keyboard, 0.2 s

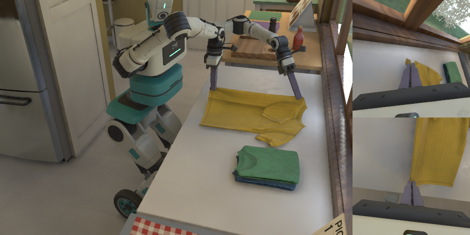R 153 748 1451, 0 100 0, -31 0 -95, 4. L 516 749 1341, 26 73 -64, -25 -59 -77, 3. Base. Camera 1601, -2 53 85, 100 3 0

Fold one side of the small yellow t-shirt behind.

R> d5 f16 w18 x4 L> d5 f16 w19 i2 x3
